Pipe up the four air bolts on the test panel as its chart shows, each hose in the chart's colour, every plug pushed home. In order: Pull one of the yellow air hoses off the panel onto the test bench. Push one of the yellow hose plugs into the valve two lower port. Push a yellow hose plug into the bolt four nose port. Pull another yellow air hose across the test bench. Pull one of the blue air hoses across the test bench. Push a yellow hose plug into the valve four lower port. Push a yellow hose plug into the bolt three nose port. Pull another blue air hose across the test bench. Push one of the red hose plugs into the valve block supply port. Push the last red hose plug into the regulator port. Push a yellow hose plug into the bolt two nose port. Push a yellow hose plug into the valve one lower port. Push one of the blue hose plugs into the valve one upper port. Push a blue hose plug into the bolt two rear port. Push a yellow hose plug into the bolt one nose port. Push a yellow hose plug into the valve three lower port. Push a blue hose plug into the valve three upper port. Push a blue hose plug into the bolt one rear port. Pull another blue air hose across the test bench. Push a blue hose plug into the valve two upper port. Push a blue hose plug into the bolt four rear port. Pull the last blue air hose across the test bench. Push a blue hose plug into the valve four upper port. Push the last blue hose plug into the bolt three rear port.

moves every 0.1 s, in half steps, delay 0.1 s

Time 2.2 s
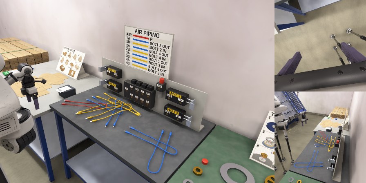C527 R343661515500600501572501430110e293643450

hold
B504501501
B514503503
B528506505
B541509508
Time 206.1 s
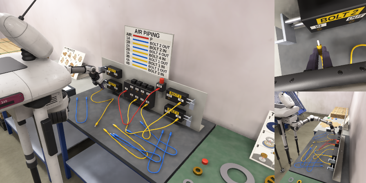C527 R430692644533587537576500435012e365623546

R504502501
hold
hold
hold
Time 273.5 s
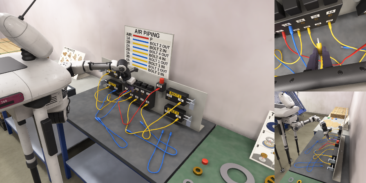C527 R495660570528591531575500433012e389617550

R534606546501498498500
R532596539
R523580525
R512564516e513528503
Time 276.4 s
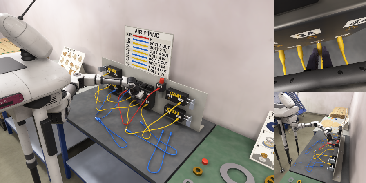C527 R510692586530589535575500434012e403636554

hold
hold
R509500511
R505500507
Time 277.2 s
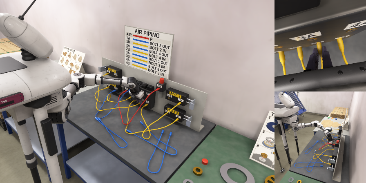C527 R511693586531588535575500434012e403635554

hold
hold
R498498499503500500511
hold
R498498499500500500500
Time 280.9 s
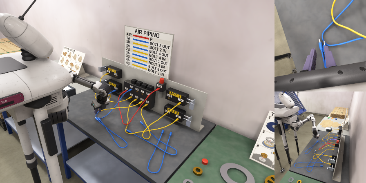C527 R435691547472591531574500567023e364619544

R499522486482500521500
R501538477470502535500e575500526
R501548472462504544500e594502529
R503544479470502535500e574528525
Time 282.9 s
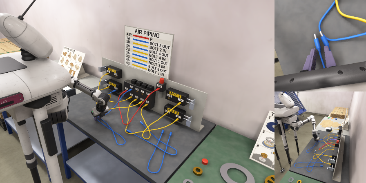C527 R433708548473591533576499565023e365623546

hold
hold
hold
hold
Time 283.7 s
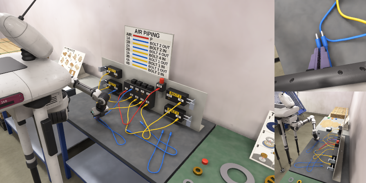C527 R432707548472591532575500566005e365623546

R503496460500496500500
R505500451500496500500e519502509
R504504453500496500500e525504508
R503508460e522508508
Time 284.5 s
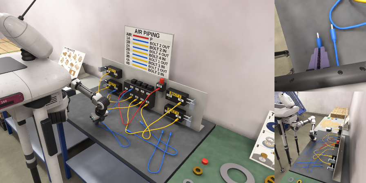C527 R433708535471590532572499569005e371625548

hold
hold
R500506500497500500500
R500498500
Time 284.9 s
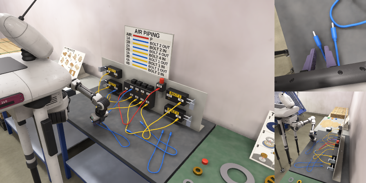C527 R434709535471591531573500569024e371625548

R497488503
R492472509
R487452515
R483440517
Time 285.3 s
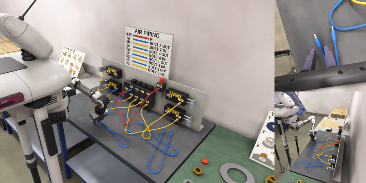C527 R432704536471591531572500569024e369624547

R485448514e469462478
R491464511
R498482506
hold
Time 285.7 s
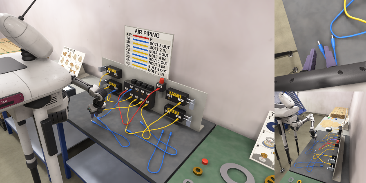C527 R430694539471591531573500569024e363616543

R500500500
hold
R500502500
R500512500500494500500
R501524498500486500500
R503540500500478500500
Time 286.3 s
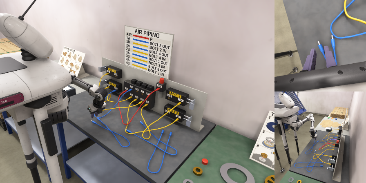C527 R430695539470591530571500570024e363617543

R502552501500472500500
R499550502500478500500
R495540503500488500500e505520507
R493526502
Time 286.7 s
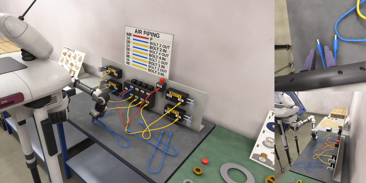C527 R430705539466591525558500581024e367624546

R495516503501498498500
R497508503
R499504502500500500500
hold
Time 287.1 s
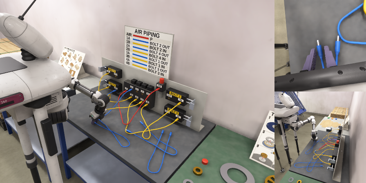C527 R429709539466591524556499583023e366625547

R499504502499500502477
hold
hold
R499504502500500500500
hold
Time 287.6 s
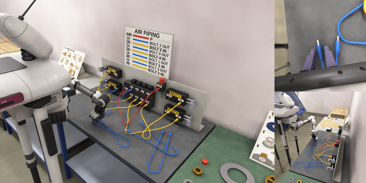C527 R429709539465591524556500583023e367625547

hold
hold
hold
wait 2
R501494496
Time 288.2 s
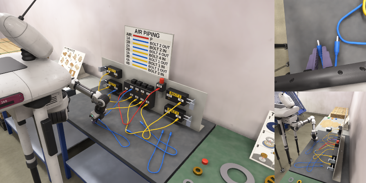C527 R429709540466591524556499583012e367625547

R505480494499502502500
R515456495500512500500
R525436495500522500500
R532420496500536500500e508448491
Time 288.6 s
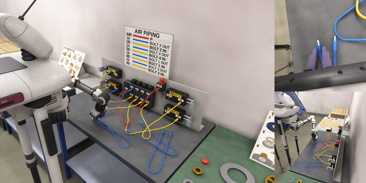C527 R431702539467591526561500579012e367623547

R538412502500548500500e505444486
R548416512500556500500e505454486
R558424522500560500500
R570432529500562500500
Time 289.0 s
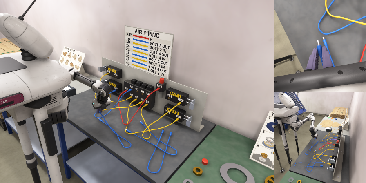C527 R442682540481591538589500546012e369611544

R576438535500564500500
R580442536500566500500e509492502
R580442536500566500500e511494502
R581444538501564498500e512502505
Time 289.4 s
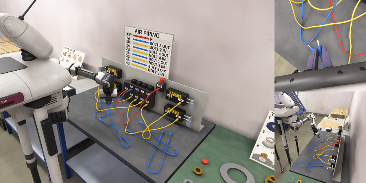C527 R457670547497591542600500505012e371610544

R581448541500562497500e515510508
R584458552500554500500e528512514
R589468562500546500500e545516518
R588472566500540500500e551516518
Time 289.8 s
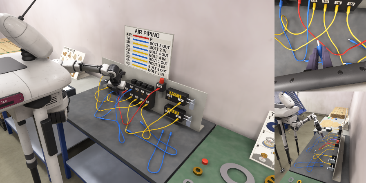C527 R475660557515591539593500463012e375611546

R584474568501536498500e552516516
R577496564501532498500e552522516
R572524560501526498500e552532516
R563550558501518498500e551538515
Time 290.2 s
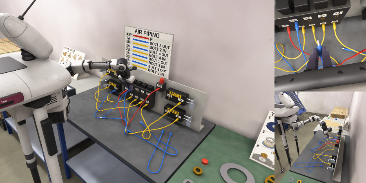C527 R493657571525591534580500441012e387615550

R553564554500512500500e545542513
R535564539e532536509
R521558521
R511542509501500498500
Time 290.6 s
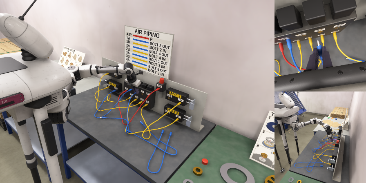C527 R504670581527591532576500435012e398624553

R502526504
R499512502
hold
hold
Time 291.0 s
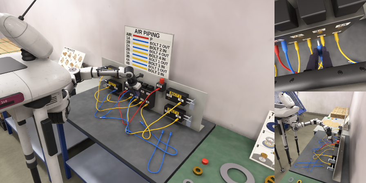C527 R504674582528590532576500435012e398626553

hold
R509504502496500505500
R516506503489500509500
R520506507489500509500
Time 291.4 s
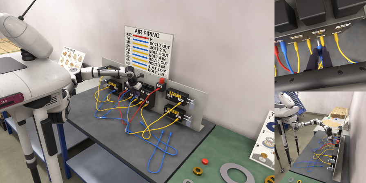C527 R505674582526592530576500435012e399626553

R522504511493500508500
R518502513496500505500
R515500513
R511500512
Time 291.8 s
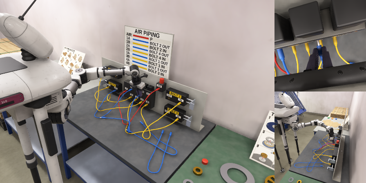C527 R509675585521594525576500435012e408627553

R511500512
hold
hold
hold
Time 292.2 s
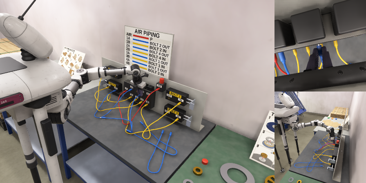C527 R510675586521595524576500435012e410628552

hold
R508500509
R512500513
R515500516e513496498
R517502520e513494498
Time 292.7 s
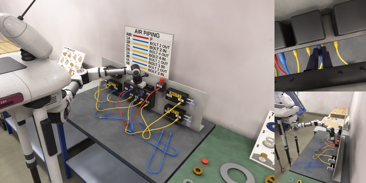C527 R511675586520595524576500435012e411628552

hold
hold
R508502509
R505502507
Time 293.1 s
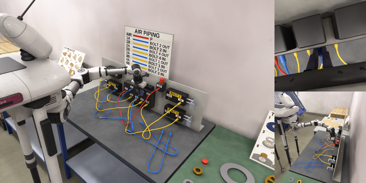C527 R511675587520595524576500435012e412627552

R502502501
R498500499
hold
R500500497
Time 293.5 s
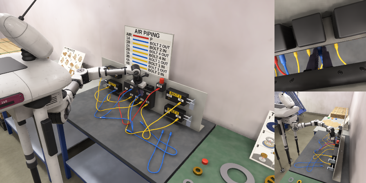C527 R511675587522594525576500435012e410627552

hold
hold
R497500497499500502511
hold
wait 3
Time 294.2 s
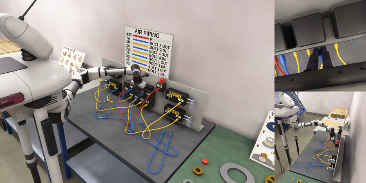C527 R511675587522594525576500435014e410627552

hold
R501494498
R498486496
R492470491
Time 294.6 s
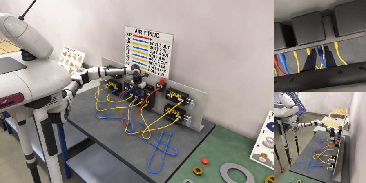C527 R511675586521594525576500435023e410627552

R485454484500498500500
R470444474501490498500
R452442458501480498500e454456495
R437444448501468498500e447448491
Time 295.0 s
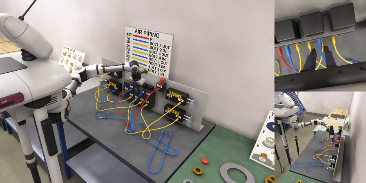C527 R507666583521594526578500437023e406622552

R428446443503454500500e448446487
R430460452503442500503e463452484
R443478471503434500500e483460486
R451500484502428501500e499470489
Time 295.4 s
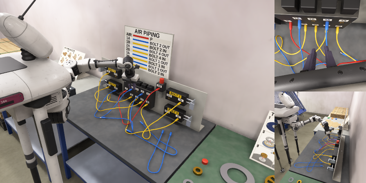C527 R493655572513593534594500465023e396611549

R451520486502426501500e504480493
R443538477504424501500e498490496
R432548465504424501500e493498499
R428550455503424503500e487500499
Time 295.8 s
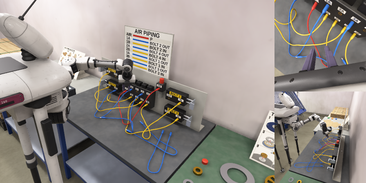C527 R482658568493593537598500519026e395607547

R424548453503424503503e486498498
R423538451503426503500
R424526453502426504500
R432524459502434504500
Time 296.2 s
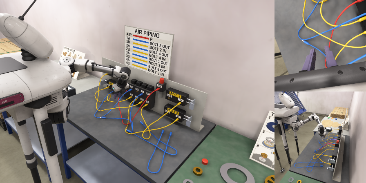C527 R465668558472591530573500569026e391607547

R443532471500450503500
R456534483500468503500e476506500
R473530495e484504500
R487520502500496500500
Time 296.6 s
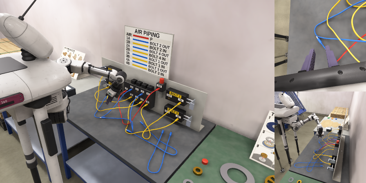C527 R453675551461590518542500591029e386608547

R496510502
hold
hold
R499516502497498500500
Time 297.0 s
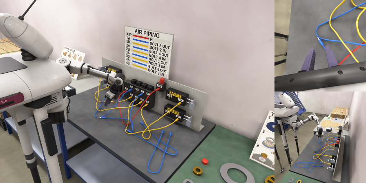C527 R451678551461590517540500592029e385609547

R495536506496496502500
R491564508492492503500
R486584509489490504500
R485594511489488504500e502554515
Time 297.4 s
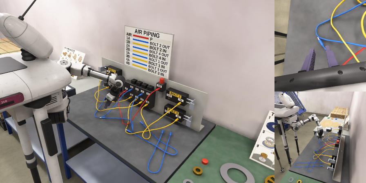C527 R449688552459590511536505593029e385617550

R485590511490488502500e501548511
R485570505493492502500
R487550502
R490530502
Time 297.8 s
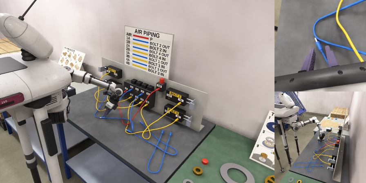C527 R447704554456590502529512595029e385625552

R492518501498500499500
hold
R497504500
R497504500500500500471
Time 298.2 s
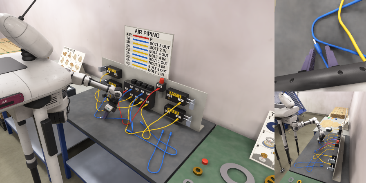C527 R445708555457590502529512595029e384627552

hold
hold
hold
hold
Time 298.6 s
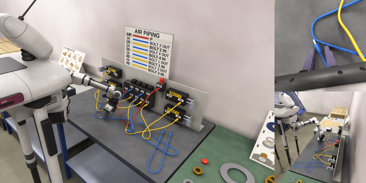C527 R445708555457590502529512595018e384627552

hold
hold
R498502499499500502500
hold
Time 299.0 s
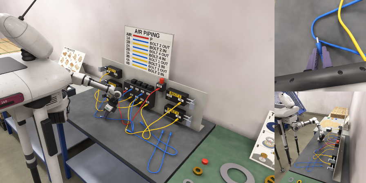C527 R445708555457590502529512595012e384627552

hold
R504492498
R506480500500502500500
R503458505500512500500
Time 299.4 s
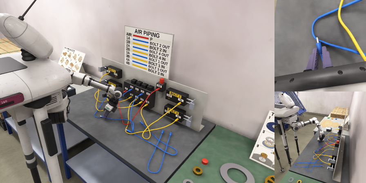C527 R445707555457590501529512595012e384627552

R496438507500522500500
R480422511500536500500e470442482
R467414516500550500500
R463412524500556500500
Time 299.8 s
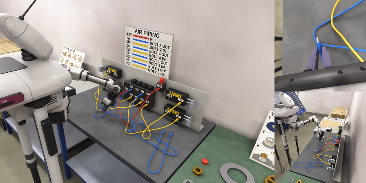C527 R443693557458590511549512587012e381619550

R467416535499560502500
R477422551499564502500e444458464
R486428565500566500500e445468465
R492434576500570500500e447482470
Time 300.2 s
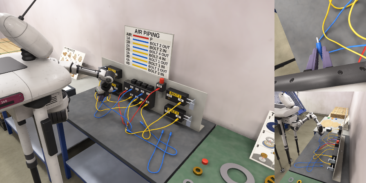C527 R437675566467590528582512556012e368608542

R496436581500572500500e447500475
R497436580500572500500e448532487
R497438580500570500500e453540490
R502446586501568498500e470528492
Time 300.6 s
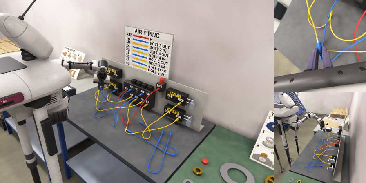C527 R436661582486590541599512506012e357609537

R509454593501564498500e487522499
R517472600501558498500e507526514
R523488605500554500500e526528525
R526496607502550501500e536530529
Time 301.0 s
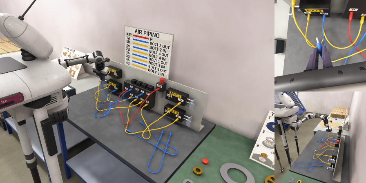C527 R438652603507590542592511462012e354615538

R528502602503544500500e546530532
R535508591503532500500e556524533
R539518577500520500500e563520531
R533530553500510500500
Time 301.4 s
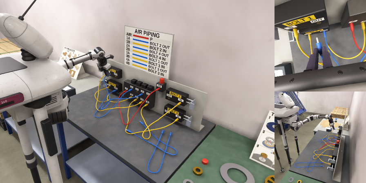C527 R444653624518590539577512437012e364621544

R522538530
R511534512
R506522502
R503512500
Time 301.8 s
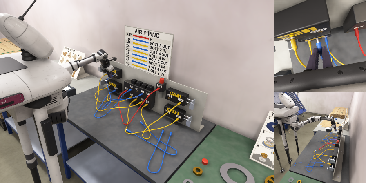C527 R448659630519590539575512435012e371625548

hold
hold
hold
hold
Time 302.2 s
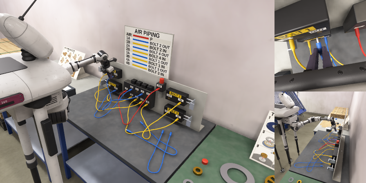C527 R448660630519590539575512435012e371626548

hold
R508502499497500503500
R517504502493500508500
R522506506493500508500
